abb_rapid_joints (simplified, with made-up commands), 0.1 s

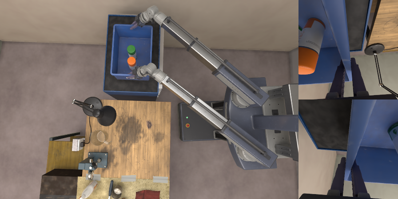R joints 44 198 202 28 -61 -47, 777 -743 249, 64 -4 -77, 8 100 1, 13. L joints -41 205 194 -26 -58 44, 808 -370 250, 64 -6 -77, 8 100 -1, 13. Torso joints 846. Camera 679 -56 1420, -1 -11 -99, -100 4 0
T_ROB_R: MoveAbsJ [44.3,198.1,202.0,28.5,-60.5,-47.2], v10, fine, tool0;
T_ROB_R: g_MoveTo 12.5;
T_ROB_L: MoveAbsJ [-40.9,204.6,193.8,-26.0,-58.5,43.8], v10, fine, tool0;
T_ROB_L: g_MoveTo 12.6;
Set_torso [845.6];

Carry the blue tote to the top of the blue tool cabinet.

T_ROB_R: MoveAbsJ [44.4,198.2,202.1,28.6,-60.4,-47.4], v10, fine, tool0;
T_ROB_R: g_MoveTo 0.3;
T_ROB_L: MoveAbsJ [-41.3,204.5,193.7,-27.5,-59.2,44.5], v60, fine, tool0;
T_ROB_L: g_MoveTo 0.6;
Set_torso [842.8];
